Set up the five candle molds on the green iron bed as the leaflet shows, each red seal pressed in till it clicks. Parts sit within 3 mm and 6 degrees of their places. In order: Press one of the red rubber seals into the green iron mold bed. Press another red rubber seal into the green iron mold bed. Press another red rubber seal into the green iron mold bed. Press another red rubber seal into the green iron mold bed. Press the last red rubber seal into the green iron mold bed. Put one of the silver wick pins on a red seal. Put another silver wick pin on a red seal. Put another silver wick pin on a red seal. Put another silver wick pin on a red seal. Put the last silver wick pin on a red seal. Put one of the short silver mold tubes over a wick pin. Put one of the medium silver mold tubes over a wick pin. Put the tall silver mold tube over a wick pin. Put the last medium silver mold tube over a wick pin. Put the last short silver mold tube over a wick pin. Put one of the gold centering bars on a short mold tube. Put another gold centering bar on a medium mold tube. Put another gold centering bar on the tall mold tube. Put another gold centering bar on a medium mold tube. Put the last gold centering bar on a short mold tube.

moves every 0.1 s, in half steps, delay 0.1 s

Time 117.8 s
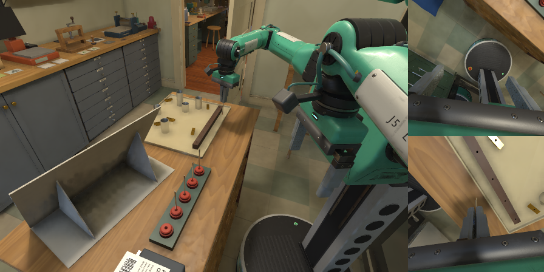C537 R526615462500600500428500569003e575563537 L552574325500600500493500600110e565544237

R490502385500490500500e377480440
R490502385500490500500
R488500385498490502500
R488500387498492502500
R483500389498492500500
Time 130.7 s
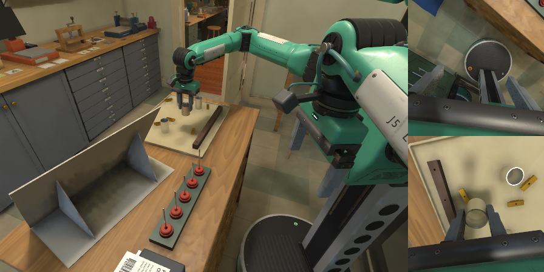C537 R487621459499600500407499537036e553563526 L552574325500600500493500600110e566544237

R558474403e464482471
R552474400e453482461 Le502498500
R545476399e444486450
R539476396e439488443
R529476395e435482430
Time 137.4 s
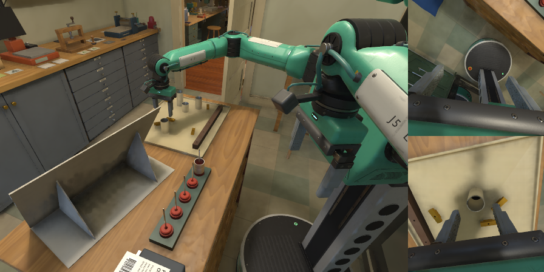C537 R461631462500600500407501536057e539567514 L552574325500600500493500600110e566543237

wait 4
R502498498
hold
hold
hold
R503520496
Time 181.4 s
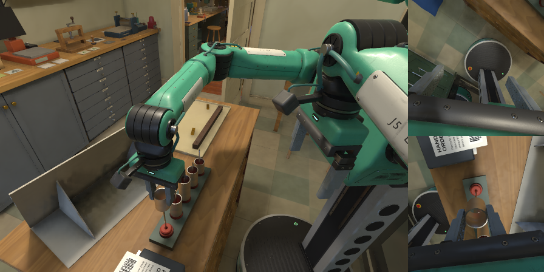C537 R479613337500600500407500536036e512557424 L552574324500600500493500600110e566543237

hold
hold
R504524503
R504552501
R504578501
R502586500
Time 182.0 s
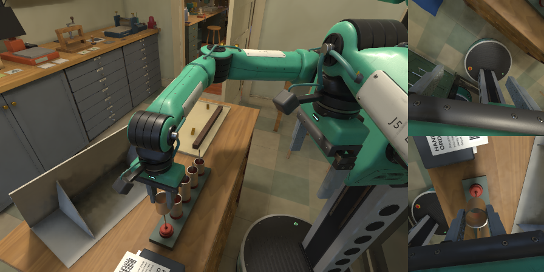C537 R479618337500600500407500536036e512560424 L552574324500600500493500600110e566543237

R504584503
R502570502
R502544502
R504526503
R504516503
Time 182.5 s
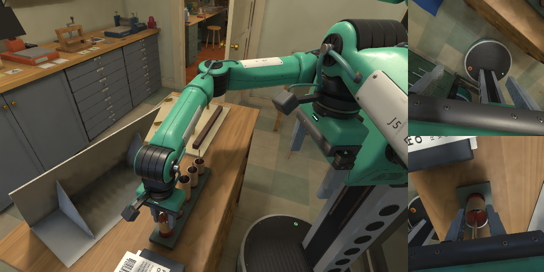C537 R479639337500600500407500536036e512571423 L552574324500600500493500600110e566543237

R502516502
R502508502
hold
hold
R502506502500500500515
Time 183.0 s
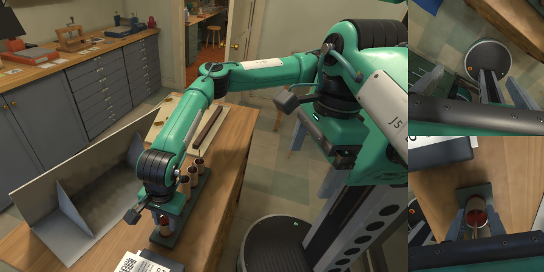C537 R479641336500600500407500536036e512572422 L552574324500600500493500600110e566543237

hold
hold
hold
R504476503
R504442503
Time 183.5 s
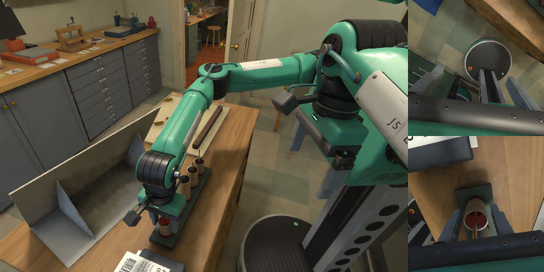C537 R479642336500600500407500536051e512572422 L552574324500600500493500600110e566543237

R502412502
R502398502
R513398510500502500500
R531408525500504500500
R552440544500508498500
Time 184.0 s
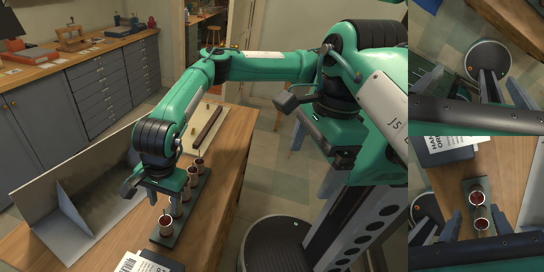C537 R482616338499600500407500538051e512558427 L552574324500600500493500600110e566543237

R572478561500514500500e494476574
R583506572500516500500e494488582
R582516578500516498500
R579518584500516498500
R572518589500516498500
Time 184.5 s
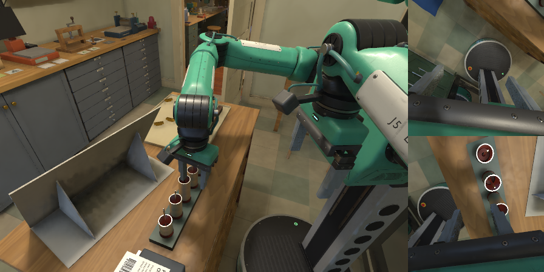C537 R501616357499600500413499550051e511554449 L552574324500600500493500600110e566544237

R564516592500516498500
R555516599500516498500
R544518603502516498500
R535518608502516498500
R521518612500516498500e536506606
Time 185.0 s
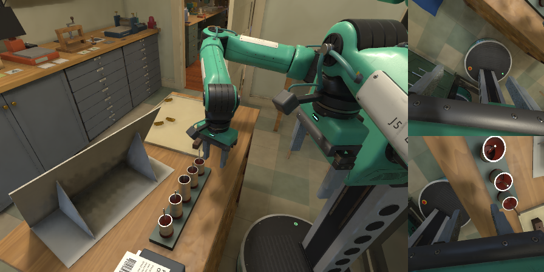C537 R515620383499600500422499562051e516556475 L552574324500600500493500600110e566544237

R506516612500516498500
R492516612500516498500
R480518610500516500500
R469518607502516500500
R459516601502516500500e552508572
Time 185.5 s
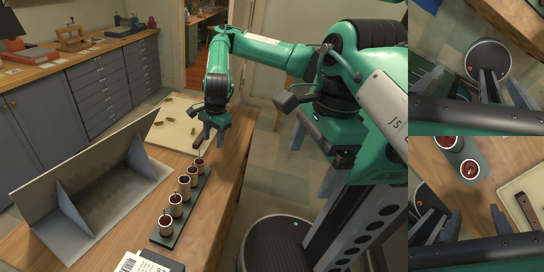C537 R511625412500600500432500573051e529559502 L552574325500600500493500600110e566544237

R450514598502514500500
R444514595500514500500
R439516590500516500500
R433516588502516500500
R430514583502516500500
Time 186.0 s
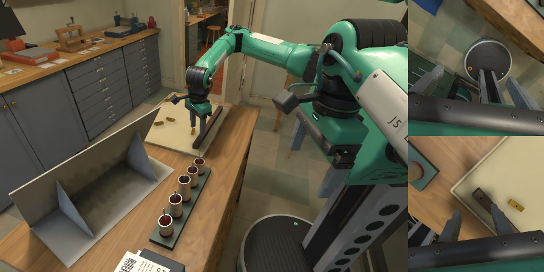C537 R496629437500600500442500582051e541562517 L552574325500600500493500600110e566543237

R426514580500516500500e516502514
R423514576500516502500
R421514572502516502500
R419514571502516502500
R420514569500516502500
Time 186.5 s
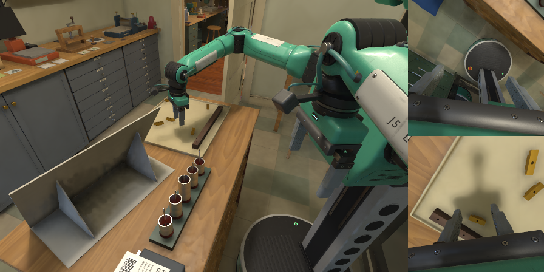C537 R476633456500600500454500589051e544563519 L552574325500600500493500600110e566544237

R418514567500514502500
R414516565502514500500
R424526554502514500500
R444540539502510502500
R469538522500506502500
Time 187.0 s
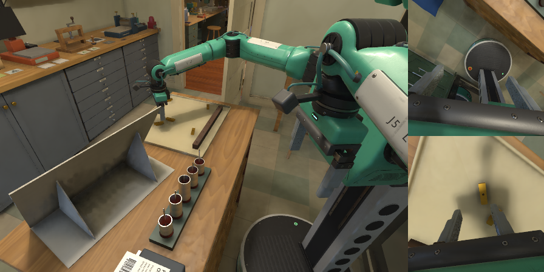C537 R455639473501600500466500594051e538567513 L552574325500600500493500600110e566544237

R489518507
hold
R503496496502500502500
R502498498
hold
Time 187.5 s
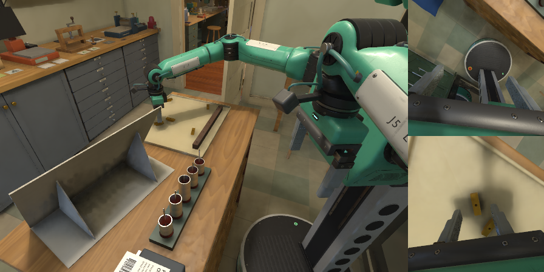C537 R452643475500600500468500595051e536569511 L552574325500600500493500600110e566544237

R500508500500500500481
R500522500
R500532498
R500528498
R502518498
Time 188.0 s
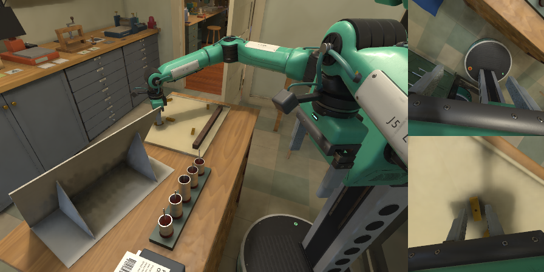C537 R452649475500600500468500595032e535572510 L552574325500600500493500600110e566544237

R502506500
hold
hold
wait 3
R502494498
hold
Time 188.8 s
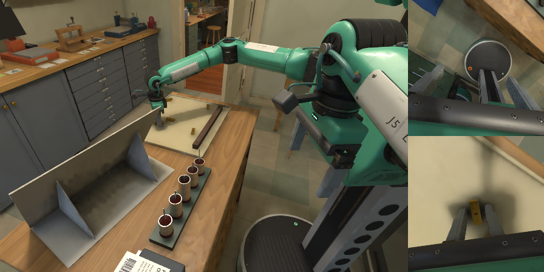C537 R452650475500600500468500595032e535572510 L552574325500600500493500600110e566544237

R502496498
hold
hold
R502498498500500500468
hold
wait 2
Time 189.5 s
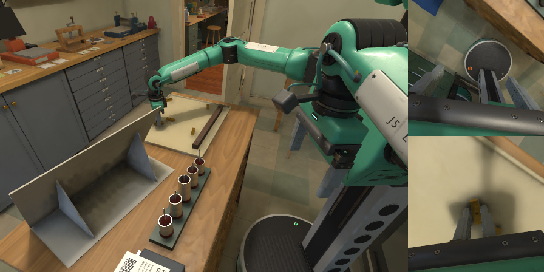C537 R452650474500600500468500595013e535572510 L552574325500600500493500600110e566544237

R511482495500498500500
R528456490500494500500
R549438479500486502500
R571438468500480500500
R585444457500476500500
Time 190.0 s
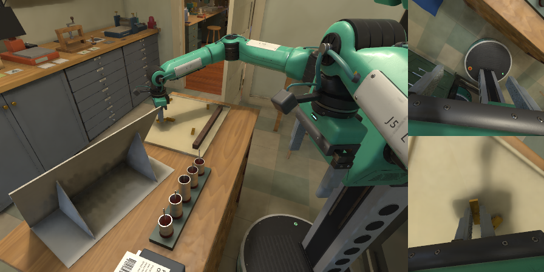C537 R459641471499600500461499592013e541568516 L552574325500600500493500600110e566544237

R592452452500476498500
R590458448498474498500e527478522
R589460444498474498500
R587462440500474498500
R584462433500474498500
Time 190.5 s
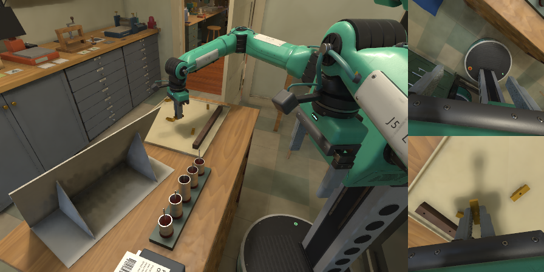C537 R482630458499600500441499581013e549563523 L552574325500600500493500600110e566544237

R579462428500472498500
R573462424498474498500
R566462416498474498500
R557464409500472500500e459478464
R546464401500472500500e445472446
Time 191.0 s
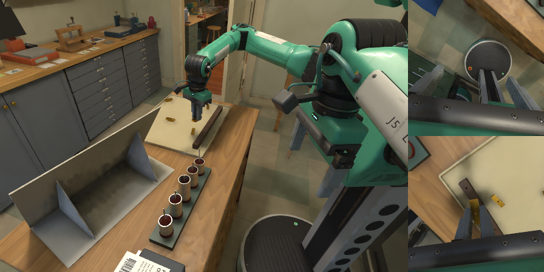C537 R501620438500600500423500564013e544558518 L552574325500600500493500600110e566544237

R533466398500474500500
R519470396500474498500
R505476394498472498500
R495494404498474500500
R490516426498482502500
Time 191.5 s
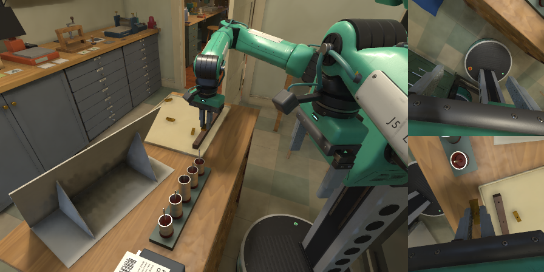C537 R506613410500600500410500543013e527554498 L552574324500600500493500600110e566544237

R490522454498488502500e472506454
R497512481
hold
R504498503500500500500
hold
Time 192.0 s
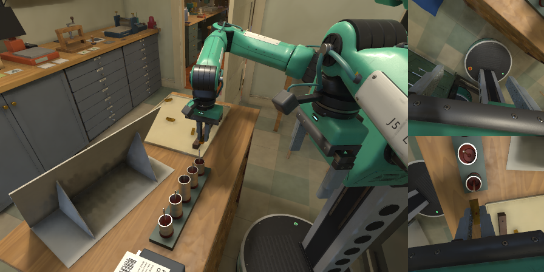C537 R504616402500600500407500536013e524555493 L552574324500600500493500600110e566544237

R495500489
R488504470
R487510462
R490514470
R496516485
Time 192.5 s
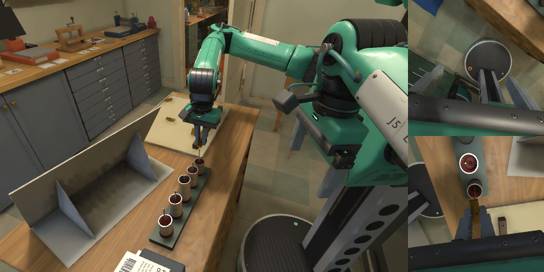C537 R502618397500600500407500536013e521555487 L552574324500600500493500600110e566544237

R501518496
R504514503
R504506503
R502500500
hold
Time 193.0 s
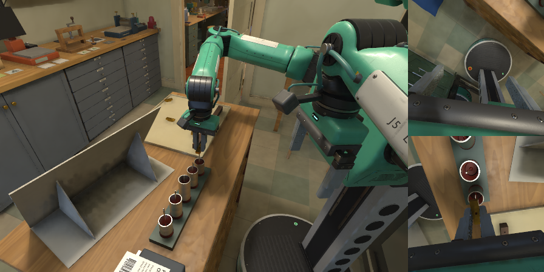C537 R501622395500600500407500536013e520557485 L552574324500600500493500600110e566544237

hold
R502522500
R502544498
R502554498
R502548500
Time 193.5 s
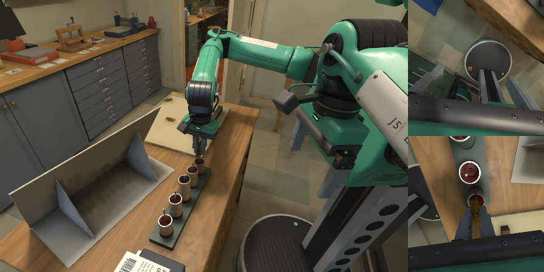C537 R501627394500600500407500536013e519560485 L552574324500600500493500600110e566544237

R504536503
R504522503
R502510500
R502502500
hold
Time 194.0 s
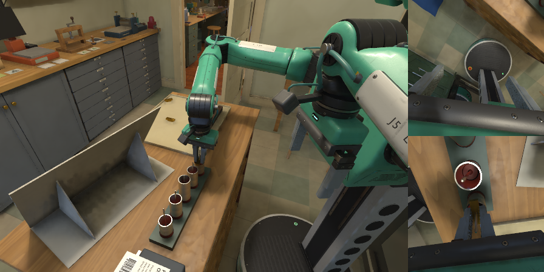C537 R501635394500600500407500536013e518565484 L552574324500600500493500600110e566544237

hold
R502502500500500500519
hold
hold
hold
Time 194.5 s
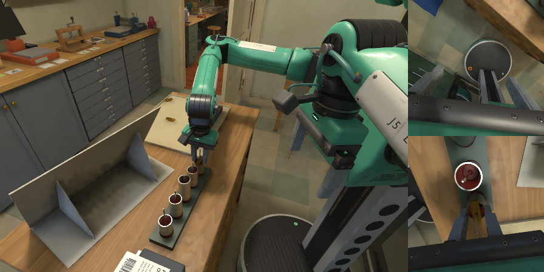C537 R501635394500600501407500536032e518565484 L552574324500600500493500600110e566544237

R502478502
R502444502e503466505
R501414506
R504398513500494500500
R505420533500484500500
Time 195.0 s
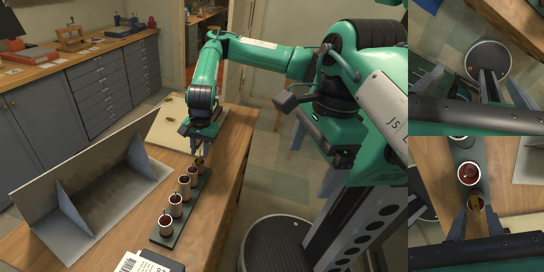C537 R501625395500600500407500536032e519559485 L552574324500600500493500600110e566544237

R504466561500472500500
R499502581500466500500
R496518588500462500500
R490522587500462500500
R486524583500462500500e542512558
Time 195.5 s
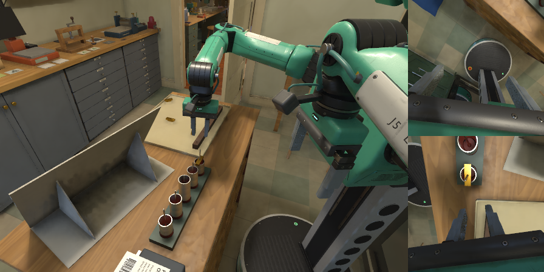C537 R501617411499600500401500511032e528557500 L552574324500600500493500600110e566544237

R481524580500462500500e541510552
R476522582500462500500
R472522581500462500500
R470524581502460500500
R467524578502460500500
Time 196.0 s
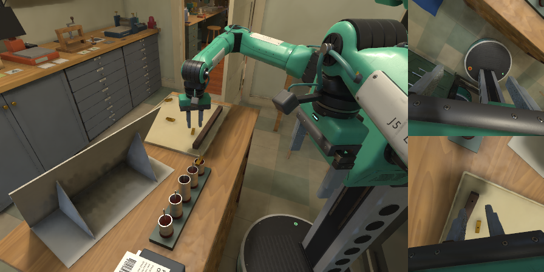C537 R495624435500600499404500472032e541562516 L552574325500600500493500600110e566544237

R465522576500462502500
R465522574500462502500
R463522576502462500500
R459522575502460500500e514508512
R458524571500460500500e509504507
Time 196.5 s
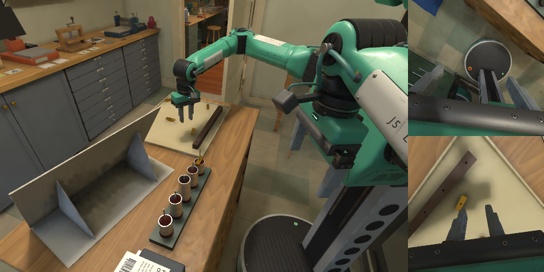C537 R484631455500600500420500440032e548565523 L552574325500600500493500600110e566544237

R458524571500462502500
R456522571500462502500
R456520569500462502500
R454522568502462500500
R457524563502464500500
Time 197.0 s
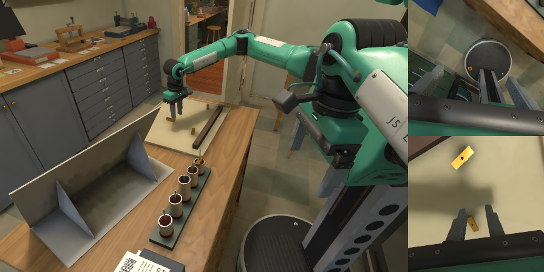C537 R472637474500600499446500416032e550568524 L552574325500600500493500600110e566544237

R462528553502468502500
R475524537500478502500
R490510517
hold
hold
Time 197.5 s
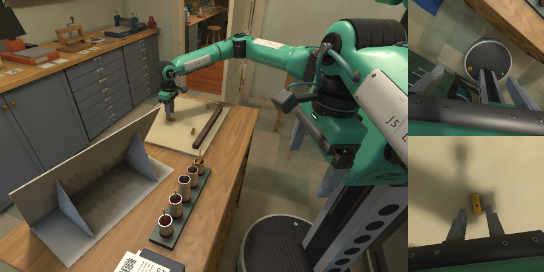C537 R465643485500600499464500407032e548570523 L552574325500600500493500600110e566544237

hold
hold
R503516496
R503532496
R503534496
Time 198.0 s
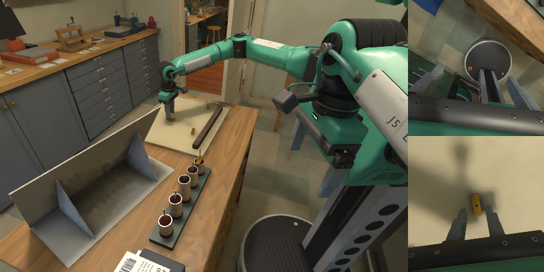C537 R465644484500600500464500407032e548571523 L552574325500600500493500600110e566544237

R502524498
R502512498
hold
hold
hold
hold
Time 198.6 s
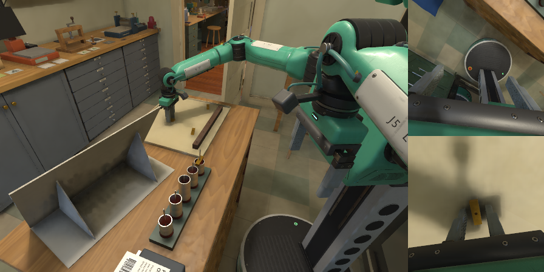C537 R465650484500600500464500407032e548573522 L552574325500600500493500600110e566544237

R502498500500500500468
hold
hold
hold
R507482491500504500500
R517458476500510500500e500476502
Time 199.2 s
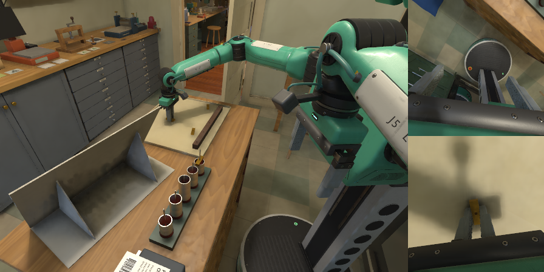C537 R465650484500600500463500407013e548572522 L552574325500600500493500600110e566544237

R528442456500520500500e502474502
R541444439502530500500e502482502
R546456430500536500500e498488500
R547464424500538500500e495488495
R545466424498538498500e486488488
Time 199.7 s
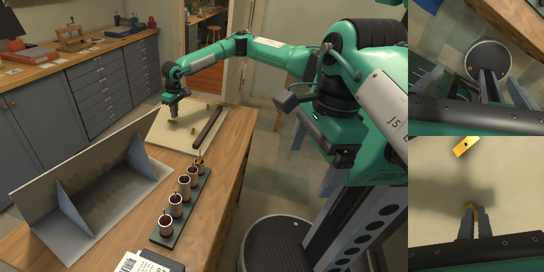C537 R473639472499600500445500417000e549568523 L552574325500600500493500600110e566544237

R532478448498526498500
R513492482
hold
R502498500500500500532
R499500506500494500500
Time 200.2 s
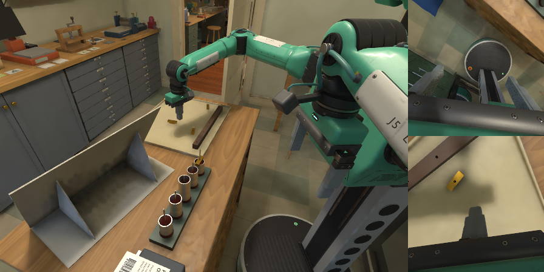C537 R479634461500600500430500428000e548566522 L552574325500600500493500600110e566544237

R492504515500484500500
R486508524500474500500
R484510530500468500500
R483510532500466502500
R481510532500464502500
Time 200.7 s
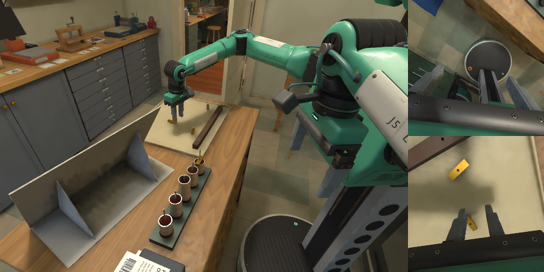C537 R475636467500600500446500416032e549567523 L552574325500600500493500600110e566544237

R481510532500464500500
R481510532500466500500
R481512532500466500500
R483512532502466502500
R484516528502468502500
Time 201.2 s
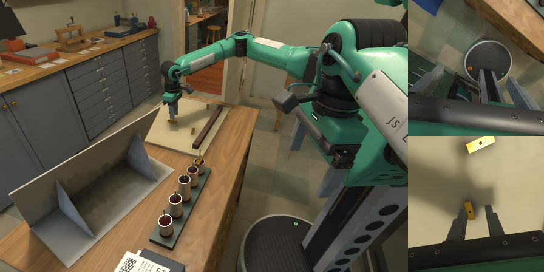C537 R470640476500600500476500403032e549569523 L552574325500600500493500600110e566544237

R486518524500474500500
R492514515500482500500
hold
hold
hold
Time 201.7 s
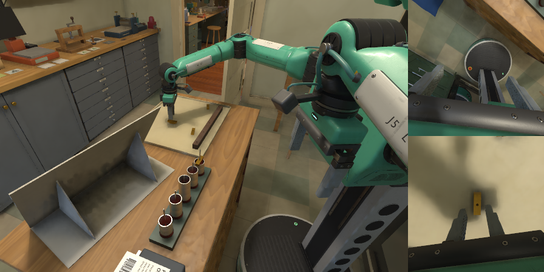C537 R467643480500600500493500400032e548570523 L552574325500600500493500600110e566544237

hold
R502504498500508500500
R503510496500518500500
R505514495500522500500
R505516495500522500500e495502495
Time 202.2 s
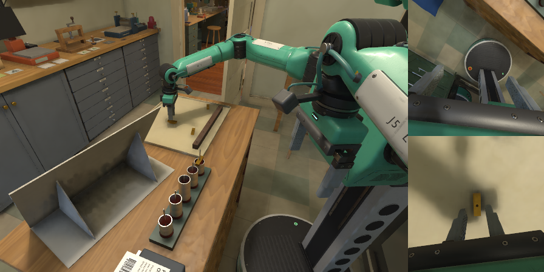C537 R467644480500600500487500401032e548571523 L552574325500600500493500600110e566544237

R505520497500516500500e495502495
R502524498500508500500e491506493
R502518498
hold
hold
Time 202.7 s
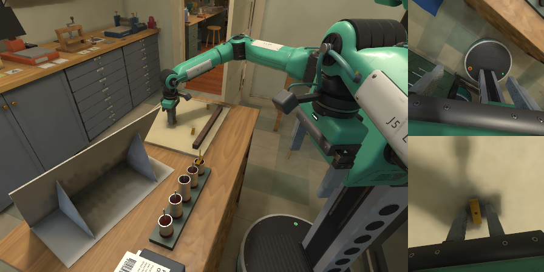C537 R468650479500600500475500403032e547572522 L552574325500600500493500600110e566544237

hold
R502496500500500500468
hold
hold
hold
hold
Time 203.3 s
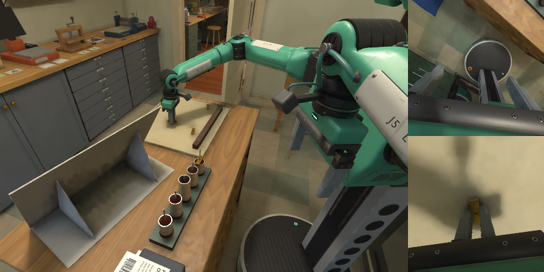C537 R468650479500600500475500403013e547572522 L552574325500600500493500600110e566544237

hold
R509484493500504500500
R521460483500512500500
R533444468500522500500
R545446454500532500500
R549456442500536500500
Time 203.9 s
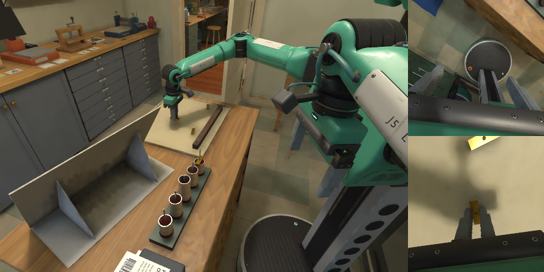C537 R472642474500600500464500407013e549569523 L552574325500600500493500600110e566544237

R547464438500536500500
R541468435500536500500
R538470433500538498500
R536472430500538498500e478484483
R534474430498536500500
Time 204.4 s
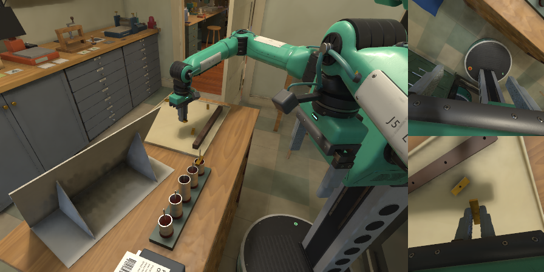C537 R484633456500600500432500427013e548566522 L552574325500600500493500600110e566544237

R530474428498536500500
R528476429500538500500
R524474427500538500500
R522474426500538500500
R522474426500536498500
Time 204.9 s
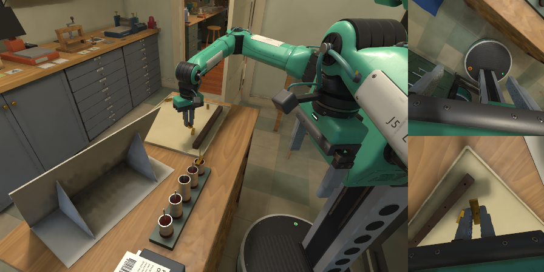C537 R491627436500600500411500454013e540563515 L552574325500600500493500600110e566544237

R521476426500536500500e460484456
R519476426498538500500e460480452
R516474428498538500500
R517474426500538500500
R515476425500536500500
